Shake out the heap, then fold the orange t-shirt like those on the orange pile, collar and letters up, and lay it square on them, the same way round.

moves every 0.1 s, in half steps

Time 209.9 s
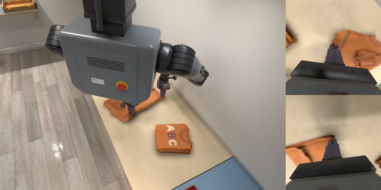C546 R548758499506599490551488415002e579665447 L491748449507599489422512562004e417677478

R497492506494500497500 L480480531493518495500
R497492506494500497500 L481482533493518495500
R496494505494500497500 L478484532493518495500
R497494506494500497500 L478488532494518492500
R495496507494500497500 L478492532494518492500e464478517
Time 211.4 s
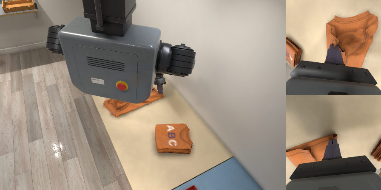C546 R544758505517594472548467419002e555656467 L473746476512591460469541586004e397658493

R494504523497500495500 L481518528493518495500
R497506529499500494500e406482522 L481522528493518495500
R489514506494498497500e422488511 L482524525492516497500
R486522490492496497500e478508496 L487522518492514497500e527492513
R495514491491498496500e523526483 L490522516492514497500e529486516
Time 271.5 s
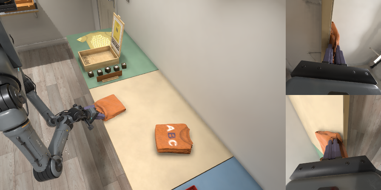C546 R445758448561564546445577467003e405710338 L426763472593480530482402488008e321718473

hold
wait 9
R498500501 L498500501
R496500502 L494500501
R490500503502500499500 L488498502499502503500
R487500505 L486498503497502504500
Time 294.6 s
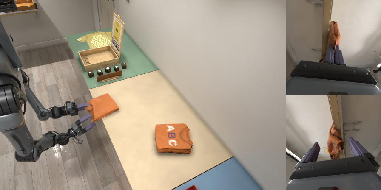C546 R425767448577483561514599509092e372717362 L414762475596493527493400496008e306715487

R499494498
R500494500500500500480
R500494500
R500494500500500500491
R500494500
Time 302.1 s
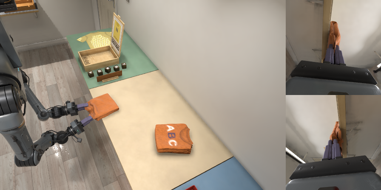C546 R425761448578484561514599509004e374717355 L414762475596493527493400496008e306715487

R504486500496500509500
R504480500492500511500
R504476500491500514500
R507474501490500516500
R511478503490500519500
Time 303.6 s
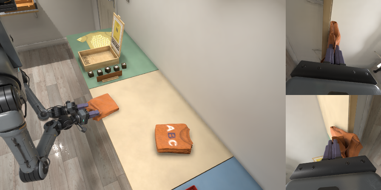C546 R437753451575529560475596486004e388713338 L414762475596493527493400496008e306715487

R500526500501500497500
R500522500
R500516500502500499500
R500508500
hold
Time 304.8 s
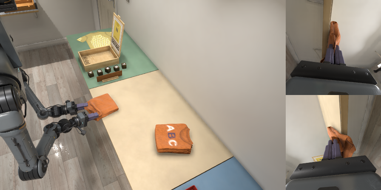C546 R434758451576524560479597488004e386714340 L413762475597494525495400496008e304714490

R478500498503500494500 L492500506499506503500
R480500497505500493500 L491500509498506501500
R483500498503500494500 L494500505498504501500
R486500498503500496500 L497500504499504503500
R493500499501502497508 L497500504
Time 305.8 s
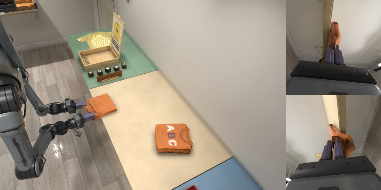C546 R429758450578517561485599492012e382715341 L411762477598496520497400498008e302712496

R500500500498500501510
hold
hold
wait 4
R494500497
R486500490502500499503
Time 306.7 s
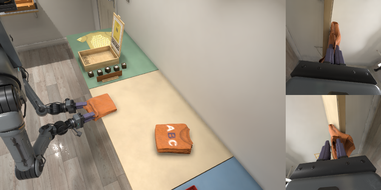C546 R428758450578517561485598491022e382715341 L412762477598496520497400498008e302712496

R475500477
R466500470500500500504
R466502470
R471506475
R479520482503500496500
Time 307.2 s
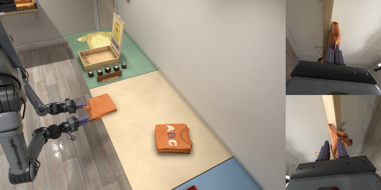C546 R420758443577517561485598492026e378713336 L411762477598496520497400498008e302712496

R486538487505500493504
R492554493504500491500
R495560496503500494500
R499558498503500494500
R500554500
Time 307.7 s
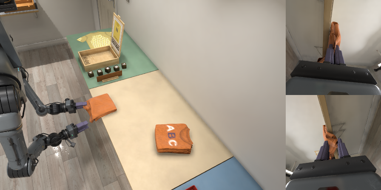C546 R418772441578509562492600496030e372715344 L411762477598496520497400498008e302712496

R502548504501500497500
R502542504
R502530504
R503518501500500500500
R503508501
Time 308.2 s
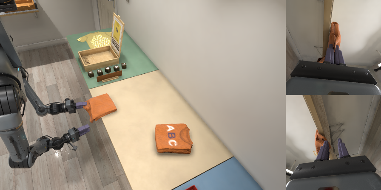C546 R418782441578507562493600497030e369717354 L411762477598496520497400498008e302712496

hold
hold
hold
hold
hold
Re489500501
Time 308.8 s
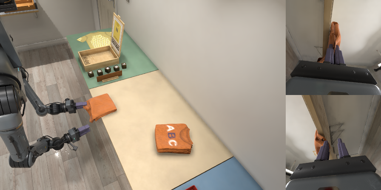C546 R419782442578507562493600497030e369717354 L412762477598496520497400498008e302712496

Re476498497
Re468496494
Re454492490
Re443490489
R499506498500502500536e463494503
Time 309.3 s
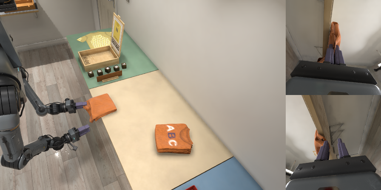C546 R418782442578507562493600497030e362715353 L411762477598496520497400498008e302712496

R505514504500504500500
R506518508500508500500
R506520511500508500500
R505522509500508500500
R506522508499508498500
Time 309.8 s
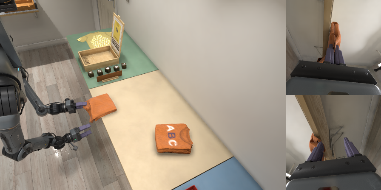C546 R420788444583507556494600497066e359715364 L411762477598496520497400498008e302712496

R504518507500506500500
hold
R500502500
R503502501
R509500509
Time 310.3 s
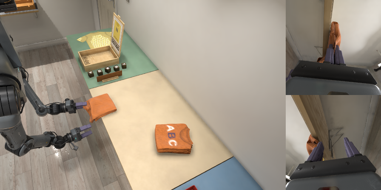C546 R421790445584507554494600497066e359715370 L411762477598496520497400498008e302712496

R515500515
R517500516
R519500515
R516500514
R514500513
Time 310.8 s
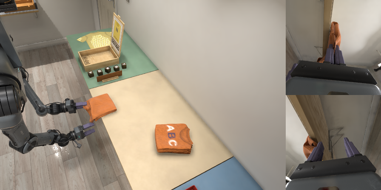C546 R425789449584507554494600498066e362716374 L411762477598496520497400498008e302712496

R510500511
R505498504
R503492501
R499484498
R496478497
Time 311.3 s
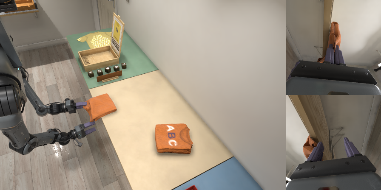C546 R426787450584507554493600497066e362716372 L412762477598496520497400498008e302712496

R496478497
R495480498
R492480497
R491480496
R493480495
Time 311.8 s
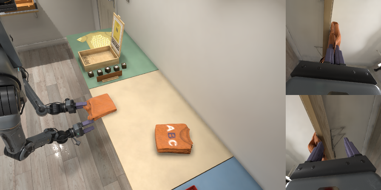C546 R424781449584507554493600497066e360716364 L411762477598496520497400498008e302712496

R494480497
R496480497
R497480499
R497480499
R500478500
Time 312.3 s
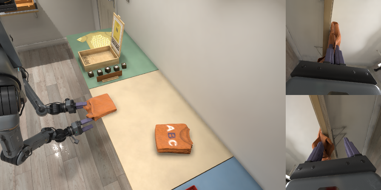C546 R423776449584507554493600497066e359715358 L411762477598496520497400498008e302712496

R500478500
R500480500
R500482500
R501486502
R503492501
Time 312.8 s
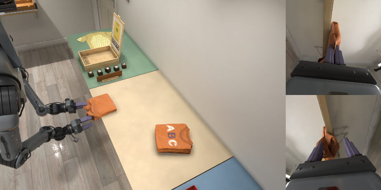C546 R424771449584507554493600497066e359715354 L411762477598496520497400498008e302712496

R502494499
R500498500
hold
hold
hold
hold
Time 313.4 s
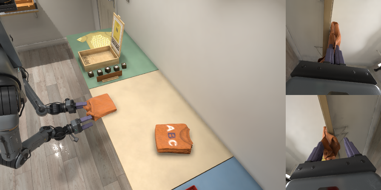C546 R424770449584507554494600497066e359715354 L411762477598496520497400498008e302712496

hold
R503500501
R506500503
R512502505
R518502509
R522502511
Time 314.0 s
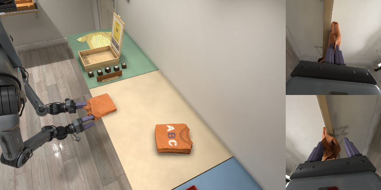C546 R427771450584507554493600498066e361715355 L411762477598496520497400498008e302712496

R524500512
R524500512
R524500512
R522498511
R519498510
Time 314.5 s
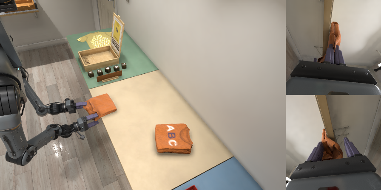C546 R433771454584507554494600498066e364716358 L412762477598496520497400498008e302712496

R513498507
R509498504500500500493
R505496502
R503492501500500500481
R501490502
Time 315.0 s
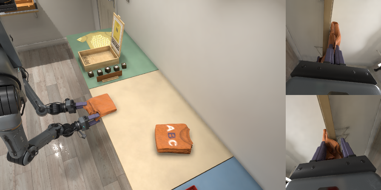C546 R435769454584507554494600498047e366717359 L412762477598496520497400498008e302712496

R501492502500500500490
R503492501500500500490
R503492501500500500490
R500492500500500500490
R500490500500500500490
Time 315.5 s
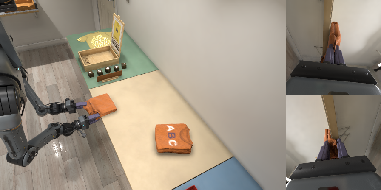C546 R435767455584507554494600498021e366717357 L411762477598496520497400498008e302712496

R500492500500500500490
R500494500500500500491
R500494500500500500491
R500494500500500500495
R500498500500500500495
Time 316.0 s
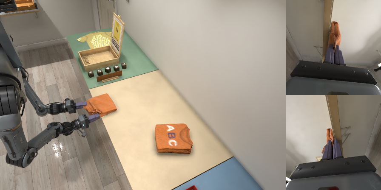C546 R436765455584507554494600498007e366717356 L411762477598496520497400498008e302712496

R500500500
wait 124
R500500500500500500510
hold
hold
hold
hold
hold
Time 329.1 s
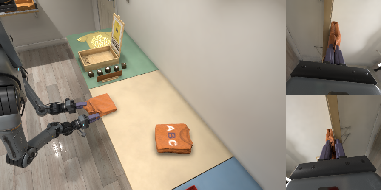C546 R435765455584507554493600498017e366716356 L411762477598496520497400498008e302712496

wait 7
R497500499
R494500497
R490500494
R489502492
R489502492
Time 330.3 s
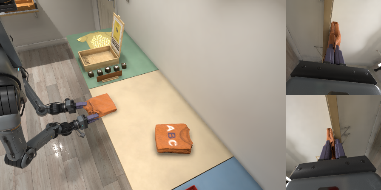C546 R434765453584507554493600498017e365716355 L411762477598496520497400498008e302712496

R490500494
R490500494
R490500494
hold
hold
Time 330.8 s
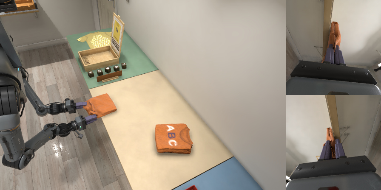C546 R431765452584507554493600498017e363716353 L411762477598496520497400498008e302712496

R500500500
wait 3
R501498502500500500492
R503498501500500500491
R504498503
hold
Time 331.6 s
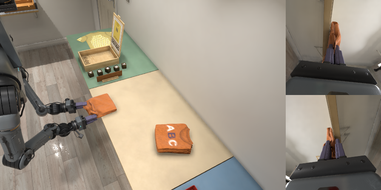C546 R432765452584507554494600498017e364716354 L411762477598496520497400498008e302712496

hold
R500500500500500500495
hold
hold
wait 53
R500494500498500501500 L500496500498500501500
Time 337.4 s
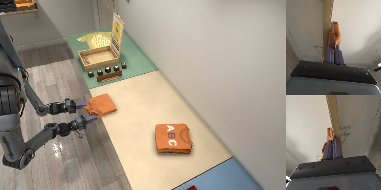C546 R432765452584507554493600497006e364716354 L411762477598496520497400498008e302712496

R500488500497500504500 L500490500496500505500
R500480500497500506500 L503480501494498510500
R501470502495498507500 L505470504493498513500
R505462502492498511500 L507464505492498515500
R506458503493500513500 L509460504490498519500
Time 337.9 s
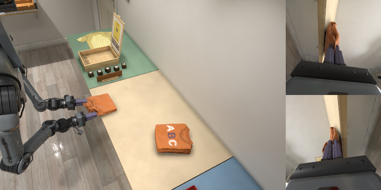C546 R432757452582516554486599492006e364715348 L413755478597509522508400505008e298709502

R507458505493500513500 L512460505490498519500
R507460505493498513500 L511462508490498519500
R509460504493498513500 L514462509490498519500
R512460505491498514500 L515462508490498519500
R511460508491498514500 L515464508489498517500e508490525
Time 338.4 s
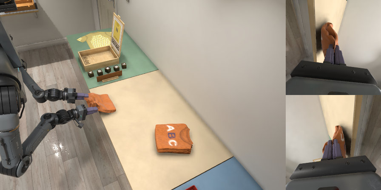C546 R435746454578531554473595484006e365714344 L416744480593529522526405515008e297705510

R514462509491498514500 L516466510490498516500
R517464511492498515500e514504513 L520466512490500516500
R520464512491498518500e516506521 L523466513490500516500
R523464513491498518500 L526468516490500516500
R524466512490498516500 L526470516490500516500
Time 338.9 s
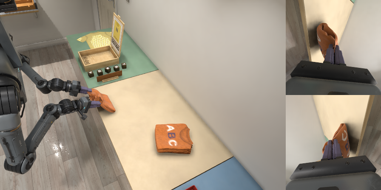C546 R440736457571547552459588476006e368716348 L422735484587545519540412524008e301702517

R525468514490498516500 L527470517490500516500
R526470516490498516500 L529472516489500517500
R526470516491498518500 L529474516489502517500
R526474516490500519500 L529476516489502517500
R524478517490500516500 L526480516489500517500
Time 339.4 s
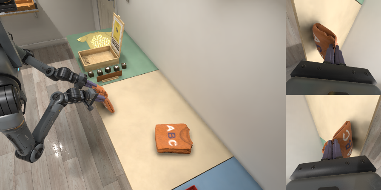C546 R447728461561563548446578467006e373718363 L430728488579560514553422532008e308698525

R522482516491500514500 L522484516490500516500
R515490508492500511500 L516490510493500513500
R510494506495500507500 L509496504
R504496503499500503490
hold
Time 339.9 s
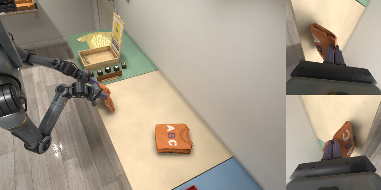C546 R450726463556569545441572464006e379717373 L433726490575566512559427535008e312700523

L499502498498500501500
hold
hold
L500500500
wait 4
R502502499
hold
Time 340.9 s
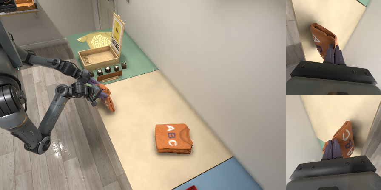C546 R450726463557569545441572464006e378717373 L433726490574566511559428536008e312700523

Re495488494 Le499486503
Re488480490 L500502500e497476504
Re486476490 Le499474503
Re485474488 Le498472501
R500500500500500500500e483468489 Le497468499
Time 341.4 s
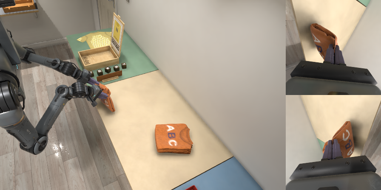C546 R450726463557569545441572464005e376713371 L433726490574566511559428536008e311694524

Re482464487 Le496466497
Re484462486 Le498464496
Re484460486 Le500464496
Re486460490 Le499464494
Re488460490 Le499466494
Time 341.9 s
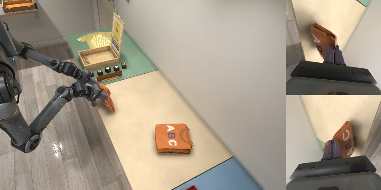C546 R450726463557569545441572464005e371702368 L433726490574566511559428536007e311685523

Re489460492 Le501466493
Re492460493 Le501466493
Re493460495 Le502466490
Re493460495 Le502466490
Re495460496 Le502466490
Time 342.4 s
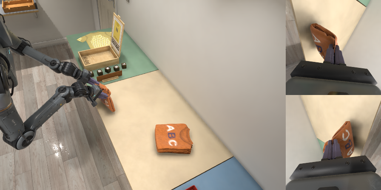C546 R450726463557569545441572464005e369691366 L433726490574566511559428536007e311675520

Re496464497 Le502470490
Re499470498 L500498500e503476492
Re499478498 Le502482495
R499498498e500484500 Le503486496
Re500488500
